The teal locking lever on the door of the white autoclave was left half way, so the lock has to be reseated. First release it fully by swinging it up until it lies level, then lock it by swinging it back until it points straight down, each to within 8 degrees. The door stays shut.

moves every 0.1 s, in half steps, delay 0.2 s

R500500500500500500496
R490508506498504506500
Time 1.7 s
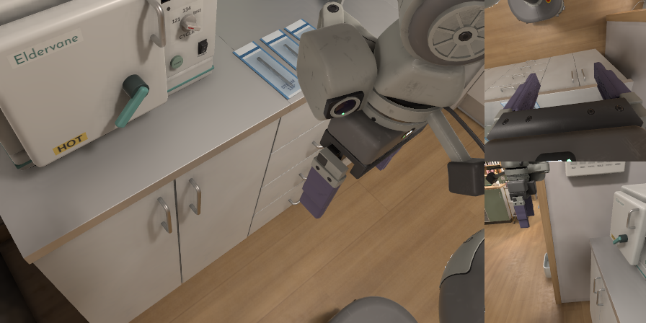C555 R538593310500600500422500437094e605484298

R477522515498510514489
R460538524498516524500
R445550533497522532494
R436558538500524537500
R432562544502526540492
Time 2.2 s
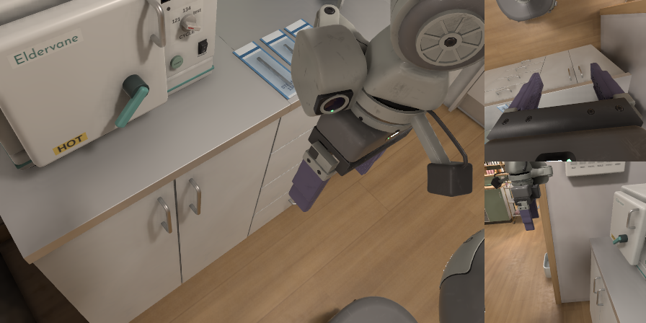C555 R534598313491600499419492442076e603485300

R429562547504526540500
R428562551505528541493
R428562553508526539500
R425562554512526541493
R425560554516524540500
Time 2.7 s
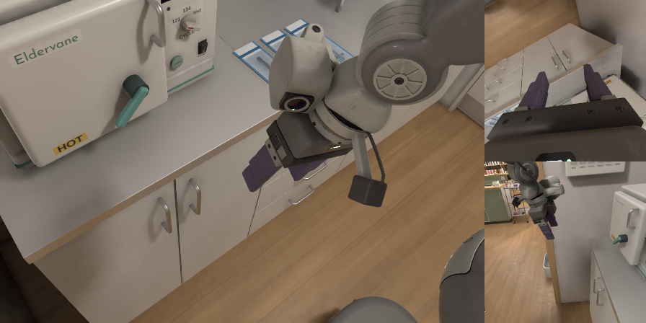C555 R519611322465594505414470458062e593489306

R425558556518524540493
R427554557521522539500
R426552559523522537500
R429548557527520536500
R431542556529518537500
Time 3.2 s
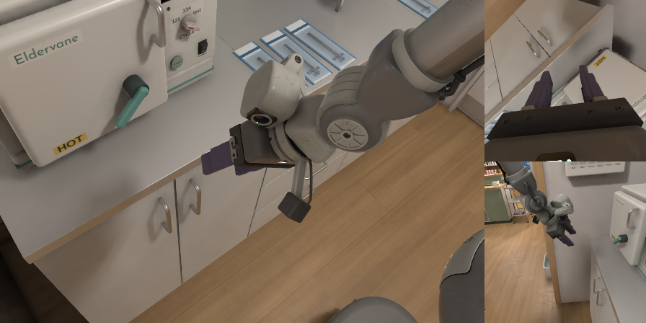C555 R503623334443579522419451468048e575500310

R433538554531516537500
R436534553532516536500
R438528552532514536500
R441524548532512536500e432600484
R444518547532512536500
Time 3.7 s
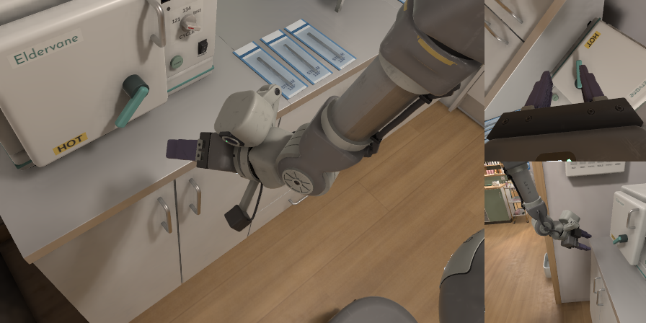C555 R489632346430556544429438466048e557517308

R444514545532510536500
R452508539528508533500
R463504531525506530500
R476500520517506521500
hold
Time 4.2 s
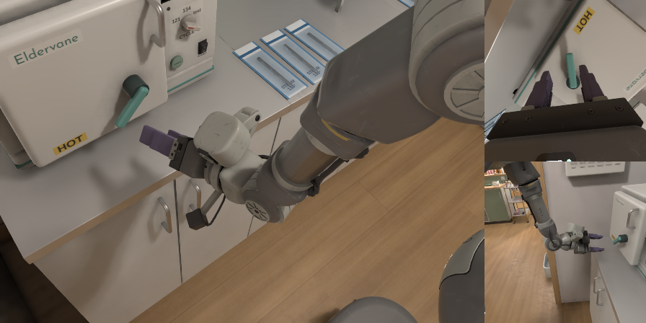C555 R477636355423528558442431457048e545538306

hold
hold
R497500503
R484500514
R470500527
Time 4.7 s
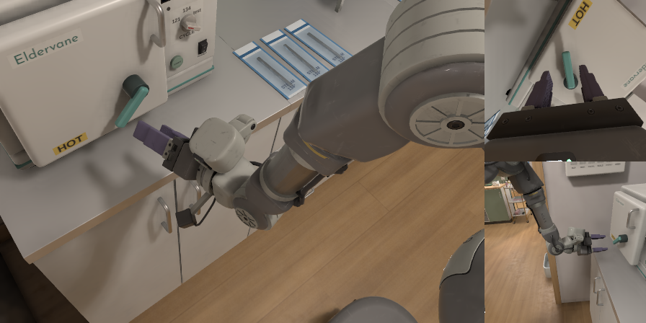C555 R475636357423519561446429454048e542545306

R456502540
R451506545
R454506541
R462504533
R474504520
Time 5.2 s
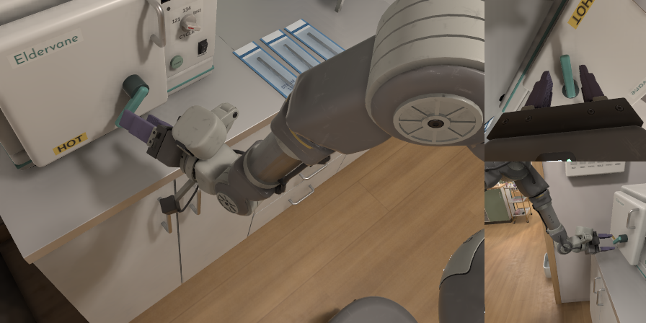C555 R467637364423518561446429454048e542548309

R484502512
R492502506
hold
hold
R501500498500500500460
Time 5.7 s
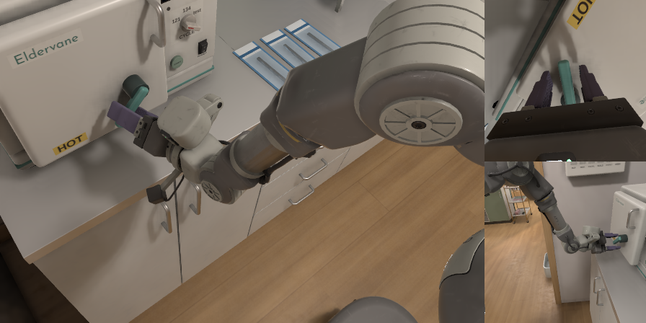C555 R463637368423519561446429454048e542551311

R501498498500500500460
R501498498500500500460
hold
R502500501500500500460
R500500500500500500475
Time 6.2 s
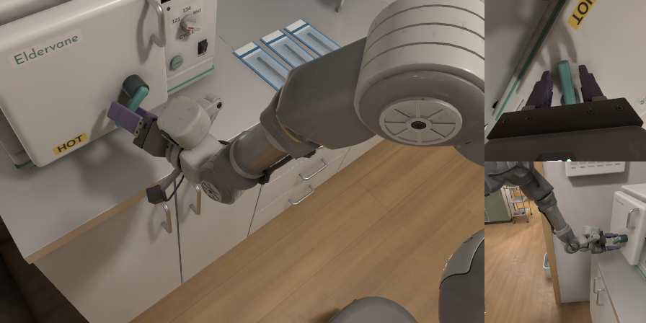C555 R463637368423519561446429454035e541551311

hold
hold
hold
hold
hold
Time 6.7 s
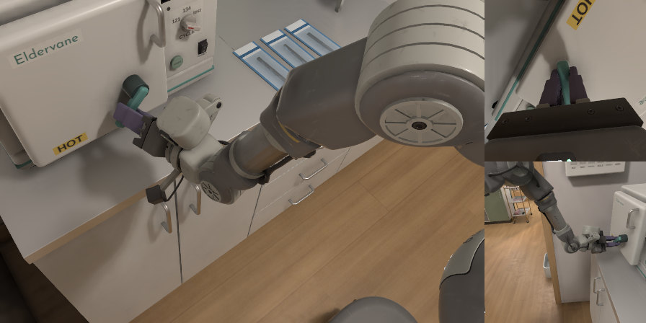C555 R462637368423519561446429454018e541551311

hold
R500498500493500511500
R496494499485500519500
R492490498476500529500
R492486498470500535500
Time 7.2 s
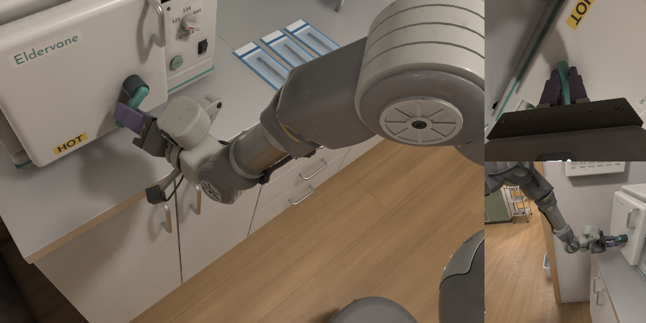C555 R462637367423518561448428455018e542551311

R492484498467500539500e507504527
R492482498466500541500
R494482498466500541500
R494480498466500541500
R496480501467500539500
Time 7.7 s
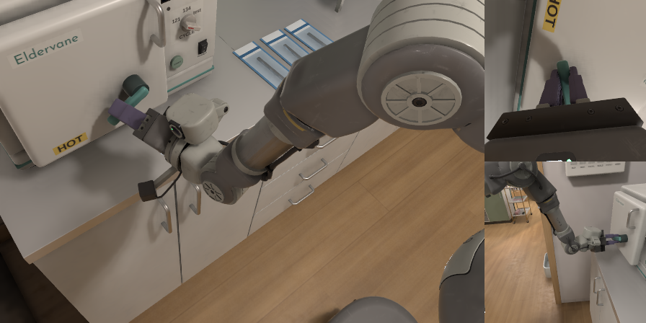C555 R461634366419511558468409472018e543552316

R498480501467500539500
R498482501470500533500
R499486504476500529500
R499490504
hold
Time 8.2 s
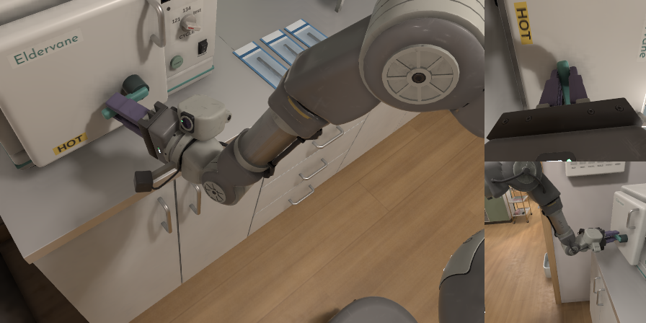C555 R460630365417503556493400494018e545553322

hold
hold
R501504504505500495500
R501508504512500485500
R501514504521500475500
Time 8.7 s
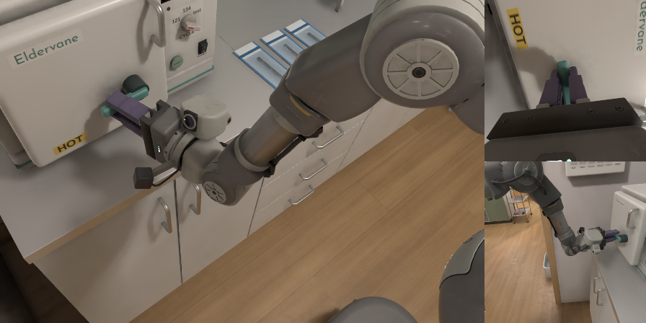C555 R460629365417501556498400498018e545553324

R502516507527500470500
R504518507530500467500
R504518507530500465500
R506518510530502465500
R506518510530502465500
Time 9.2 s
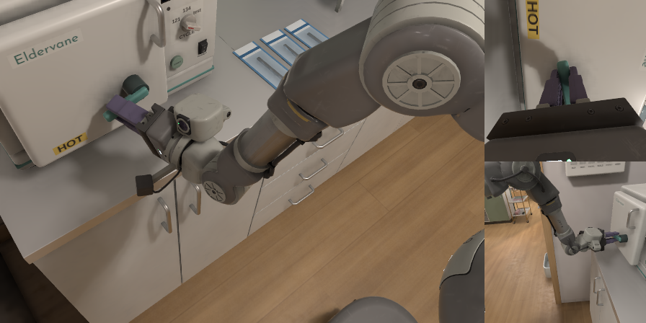C555 R460632366418507557479404482018e544552321

R508518510532502465500e490500468
R508518510532502465500e489502466
R509516513532502465500e489502464
R509516513530502465500
R511514513530502465500
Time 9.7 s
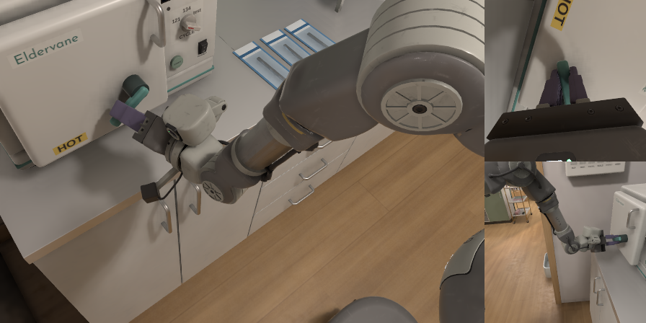C555 R461636367421515559456419462018e542552315

R511514513530500465500
R513512514530500465500
R512512516532500465500
R512510516532500465500
R514510516532500465500
